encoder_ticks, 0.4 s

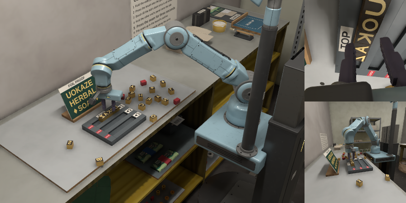R joints -38 47 10 73 -27 70 95, 517 423 76, 0 0 -100, -91 -41 0, 32. Torso joints 438. Camera -496 1366 1064, 51 -64 -57, -78 -62 0
1621,2587,2157,2881,1737,2849,3124,32,438

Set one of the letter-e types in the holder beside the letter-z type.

1731,2538,2251,3001,1682,2791,2737,32,438
